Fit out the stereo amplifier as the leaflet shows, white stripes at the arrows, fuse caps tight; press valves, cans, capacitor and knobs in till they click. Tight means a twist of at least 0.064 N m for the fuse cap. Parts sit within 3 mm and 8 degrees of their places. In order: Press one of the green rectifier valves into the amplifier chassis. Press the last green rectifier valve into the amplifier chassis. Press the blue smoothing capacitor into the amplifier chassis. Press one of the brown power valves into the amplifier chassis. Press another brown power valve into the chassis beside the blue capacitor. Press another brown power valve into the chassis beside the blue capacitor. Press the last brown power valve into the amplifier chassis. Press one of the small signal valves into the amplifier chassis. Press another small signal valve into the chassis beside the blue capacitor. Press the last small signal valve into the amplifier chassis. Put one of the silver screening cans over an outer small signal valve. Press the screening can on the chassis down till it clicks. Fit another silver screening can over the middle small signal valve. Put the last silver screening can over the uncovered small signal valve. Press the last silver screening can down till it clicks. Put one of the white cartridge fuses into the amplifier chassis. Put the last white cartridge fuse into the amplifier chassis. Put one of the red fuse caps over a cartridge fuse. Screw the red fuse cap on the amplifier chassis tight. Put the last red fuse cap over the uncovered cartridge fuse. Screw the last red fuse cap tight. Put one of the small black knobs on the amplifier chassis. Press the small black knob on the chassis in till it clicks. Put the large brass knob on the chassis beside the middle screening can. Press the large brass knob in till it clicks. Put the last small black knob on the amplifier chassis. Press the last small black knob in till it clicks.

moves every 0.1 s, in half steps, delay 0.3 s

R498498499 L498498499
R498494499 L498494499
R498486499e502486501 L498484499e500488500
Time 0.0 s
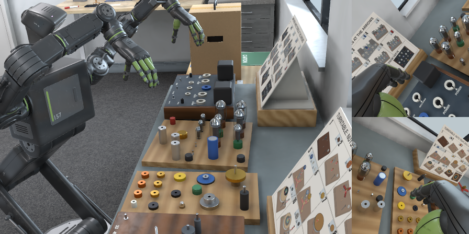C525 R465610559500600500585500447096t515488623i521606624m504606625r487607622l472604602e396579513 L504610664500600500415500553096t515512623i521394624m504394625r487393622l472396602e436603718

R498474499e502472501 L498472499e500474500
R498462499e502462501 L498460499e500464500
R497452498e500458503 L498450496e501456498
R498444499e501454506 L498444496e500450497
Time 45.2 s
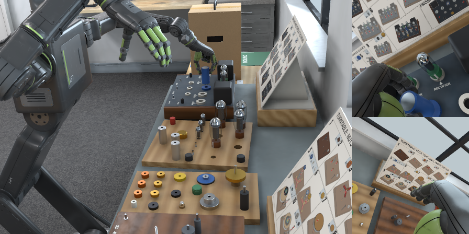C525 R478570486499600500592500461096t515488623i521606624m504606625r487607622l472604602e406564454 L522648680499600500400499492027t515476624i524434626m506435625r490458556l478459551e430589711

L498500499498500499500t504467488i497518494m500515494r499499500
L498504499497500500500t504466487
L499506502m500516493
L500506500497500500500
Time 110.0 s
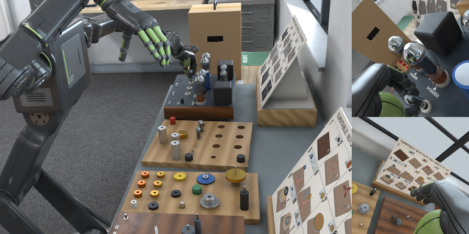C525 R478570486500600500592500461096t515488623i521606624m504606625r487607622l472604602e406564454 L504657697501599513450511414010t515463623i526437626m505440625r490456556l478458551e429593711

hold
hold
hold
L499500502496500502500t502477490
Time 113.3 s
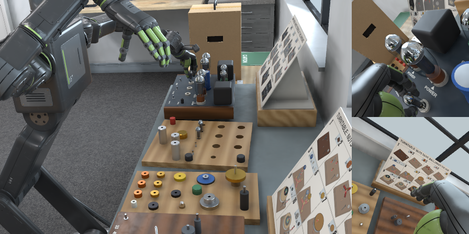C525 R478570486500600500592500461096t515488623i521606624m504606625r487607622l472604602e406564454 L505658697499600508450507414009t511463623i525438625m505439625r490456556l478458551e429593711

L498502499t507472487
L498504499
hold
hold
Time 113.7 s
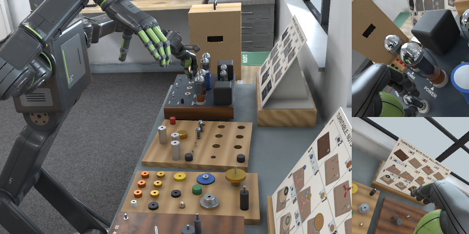C525 R478570486500600500592500461096t515488623i521606624m504606625r487607622l472604602e406564454 L505658698499600508450507414009t511463623i525439625m505439625r490456556l478458551e429593711

L496504499502500497500t507471486i495517493
L494504498504500495500t508470485i495518493m500516493
L496508499
L494512501
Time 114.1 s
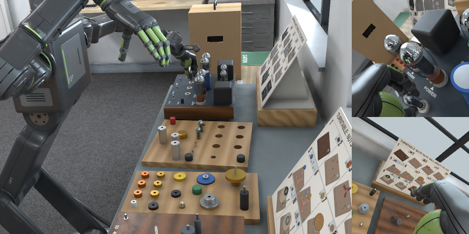C525 R478570486500600500592500461096t515488623i521606624m504606625r487607622l472604602e406564454 L505658697499600509450507414009t511463623i525438625m505439625r490456556l478458551e429593711

L494514501
L496518499
L497522500
L494524501
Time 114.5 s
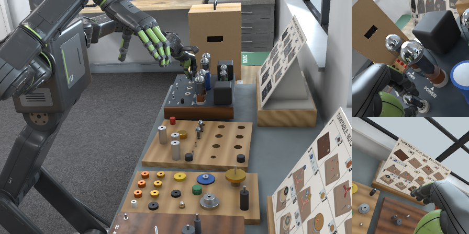C525 R478570486500600500592500461096t515488623i521606624m504606625r487607622l472604602e406564454 L505658697502599510451510414009t512462623i525437626m506439625r490456556l478458551e429593711

L494526501
L494524501
Lt507471486m500517492
L495522504498500503500
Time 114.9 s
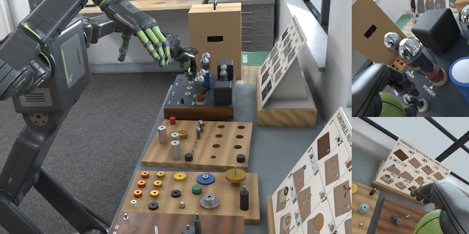C525 R478570485500600500592500461096t515488623i521606624m504606625r487607622l472604602e406564454 L505660697503599511451511414009t512462622i525437626m506439625r490456556l478458551e429594711

L496514502
L497506500
hold
L497506500
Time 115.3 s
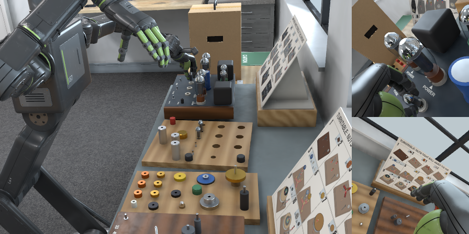C525 R477570485500600500592500461096t515488623i521606624m504606625r487607622l472604602e406564454 L505660697503599511451511414009t513462623i525437626m506439625r490456556l478458551e429594711

hold
hold
Lt503485494i498510497m499509496
L497504500t500499500i500501500m500501500
L497500500t500502500i500498500m500498500
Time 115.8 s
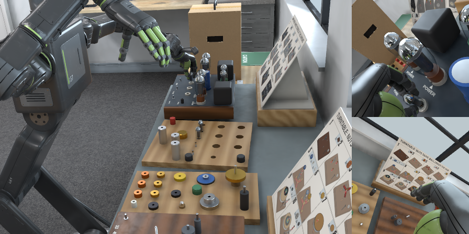C525 R478570486500600500592500461096t515488623i521606624m504606625r487607622l472604602e406564454 L505660697502599510451510414011t513463623i526437626m506438625r490456556l478458551e429594711

L496492502t500504500i499496500m501496500
L497474500t501512500i500491499m501490500r500501502l500501501
L498448499t502513501i499491499m500489500r500503504l501502505
L498424496i499496499m500494500r500504505l500501503
L498414486500502500500t501504501m500499500r500500504l500502505
L501424456500508500500i499502501m500502500r500500503l500501504
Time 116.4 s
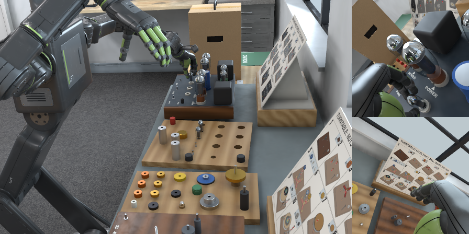C525 R478570486500600499592500461096t515488623i521606624m504606625r487607622l472604602e406564454 L505656697501600510450509414026t513471623i525430625m507431625r490457557l478458552e428593711

L503446424499512502500i499502501r500501503
L505462405499512502500i500501500r500502503
L505470402499514502500r500500502l501500501e560494475
L506472401496514502500r500500502l501500501e563492468
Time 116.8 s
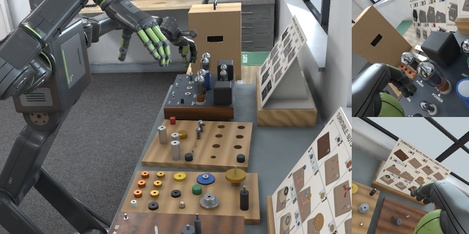C525 R478570486500600499592500461096t515488623i521606624m504606625r487607622l472604602e406564454 L505640691502600509447509416035t514478624i524428626m507428625r490459562l478461558e428591711

L505472402496514502500
L504476400496514502500r500500501
L504482400497514500500
L504488400497514500500
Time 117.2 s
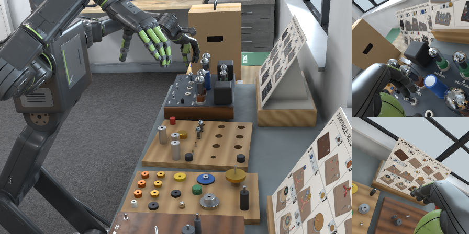C525 R478570486500600500592500461096t515488623i521606624m504606625r487607622l472604602e406564454 L507634669502600507439506421034t514478624i524428625m507429625r490460565l479461559e440591706

L506492398496516502500e564482443
Re500498500 L506498398496516502500e558460441
L505506402497514500500e553454438
L503530411497512500500e547468440
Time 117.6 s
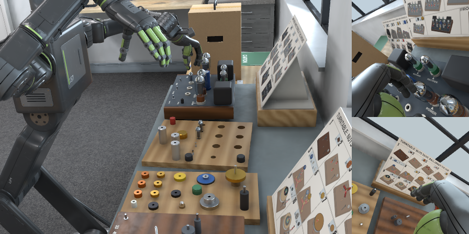C525 R478570486500600499592500461096t515488623i521606624m504606625r487607622l472604602e406564454 L509631647501600505431504428034t514478624i524428625m507429625r490460566l479461559e455591696

L504552420496512502500e541490441
L505564425496512502500
L502570428497512500500
L502570428497510500500
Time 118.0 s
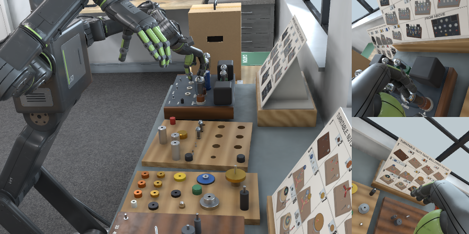C525 R478570485500600500592500461096t515488623i521606624m504606625r487607622l472604602e406564454 L510635626501600503424503435034t514478624i524428625m507429625r490460566l479461559e467583683

L504568430497510500500
L503560437497510500500
L501548450497508500500
L500534464497506500500e509518469
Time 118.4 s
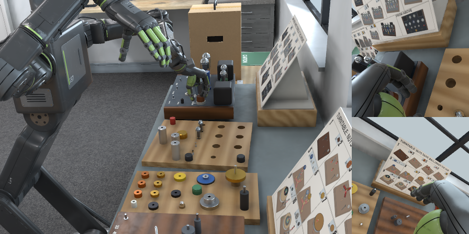C525 R478570486500600500592500461096t515488623i521606624m504606625r487607622l472604602e406564454 L512651609500600501419501442034t514478624i524428625m507429625r490460566l479461559e475589670

L500522477e506508479
L499510489
hold
hold
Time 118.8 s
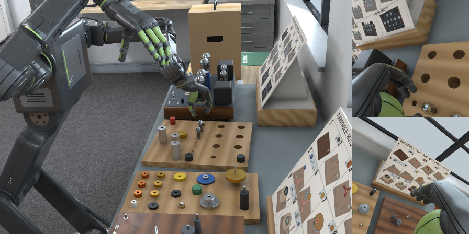C525 R478570485500600500592500461096t515488623i521606624m504606625r487607622l472604602e406564454 L513661598499600500416500447034t514478624i524428625m507429625r490460566l479461559e479596659

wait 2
L499498504
hold
L499498504
hold
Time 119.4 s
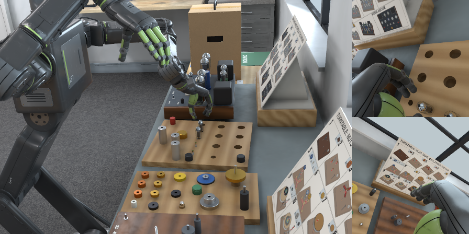C525 R478570485500600500592500461096t515488623i521606624m504606625r487607622l472604602e406564454 L512662598499600500416500446034t514478624i524428625m507429625r490460566l479461559e479596658

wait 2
L499508502
L499520502
L497534500
L497542500
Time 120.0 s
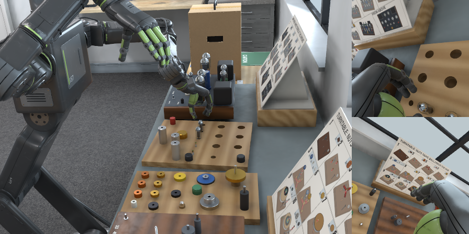C525 R478570485500600500592500461096t515488623i521606624m504606625r487607622l472604602e406564454 L513662598499600500416500446034t514478624i524428625m507429625r490460566l479461559e479596659

L497534500
L497518500
hold
hold
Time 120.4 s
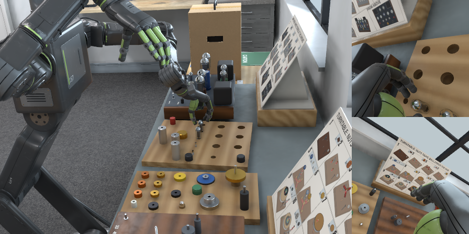C525 R478570485500600500592500461096t515488623i521606624m504606625r487607622l472604602e406564454 L512670598499600500416500446034t514478624i524428625m507429625r490460566l479461559e478601657

hold
Lt501495500i500504500m500505500
hold
Li500504500m500505500
Lt500496500i500505500m500505500
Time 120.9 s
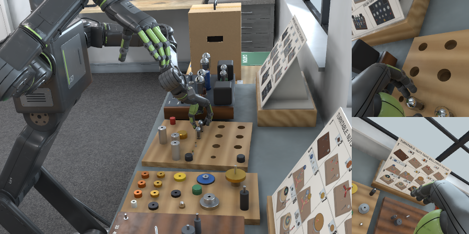C525 R478570485500600500592500461096t515488623i521606624m504606625r487607622l472604602e406564454 L512671598500600500416500446034t514478624i524428625m507429625r490460566l479461559e478602657

Lm500505500
Lt500496500i500505500m500505500
Lt500496500i500505500m500505500
Lt500496500i500505500m500506500
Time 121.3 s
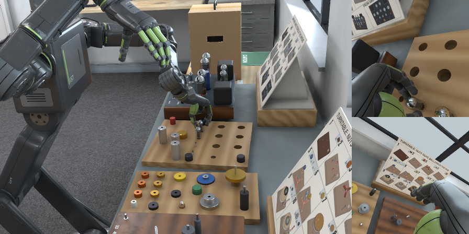C525 R478570485500600500592500461096t515488623i521606624m504606625r487607622l472604602e406564454 L512671598500600500416500446023t515472624i524434625m507435625r490460566l479461559e478602657

Lt500501500i500505500m500501500
L498500503t500494498i499502499m499503498
Lt501483495i498505498m499507496r500499498l500500498
Lt502476492i498508497m499510495r500500497
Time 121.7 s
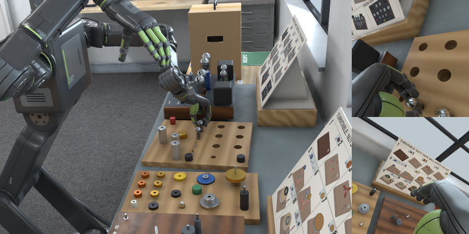C525 R478570485500600500592500461096t515488623i521606624m504606625r487607622l472604602e406564454 L512671598500600500416500446015t515470625i524439626m507440626r490460566l479461559e478602657

L499494502t502482494i499507497m500508496r500500497l501500497
L499486502t502482494i499508497m500509496r500500497
L499468504t501483494i498509497r500500497l501499498e502480504
L498450509r500500497l500500498e501468511
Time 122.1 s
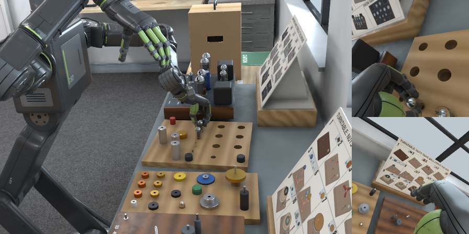C525 R478570485500600500592500461096t515488623i521606624m504606625r487607622l472604602e406564454 L512671598500600500416500446013t515468624i524440625m506441625r490460564l479460558e478602657

L497436523e496462528
L493426545r500499497l500500498e488460549
L491420564e479454562
L490424571500502500500t501482494l500499498
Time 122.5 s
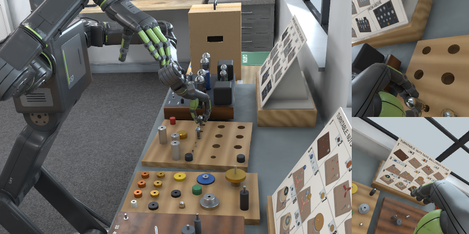C525 R478571485500600500592500461096t515488623i521606624m504606625r487607622l472604602e406564454 L512664599500600500416500446012t515468624i523440625m506441625r490460560l479460555e478596660

L492426575t502479492i499510496m499511495r499499498l500499498
L492428575t502477492i498512496m499512495
L491426574t502476491r500499499l500499499
L489428573r500498499
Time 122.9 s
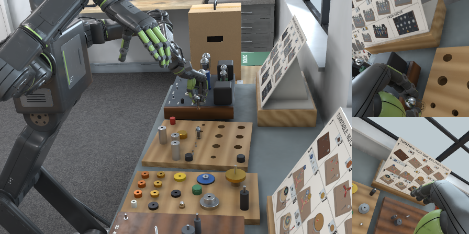C525 R478570486500600500592500461096t515488623i521606624m504606625r487607622l472604602e406564454 L511647612500600500415500447012t515468624i523440625m506441625r490459558l479460553e472587676

L491428577
L492432579e444476556
L491458584e439488556
L489494590e431510560
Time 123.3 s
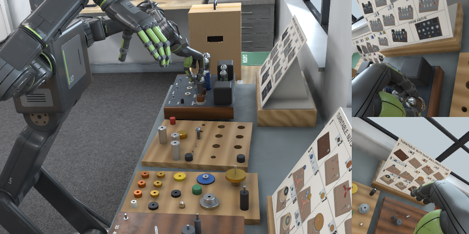C525 R478570486500600500592500461096t515488623i521606624m504606625r487607622l472604602e406564454 L509631628500600499415499447012t515467624i523440625m506441625r490458556l478458551e461581690

L489526593e427522555
L490540591
L490550588
L490558581
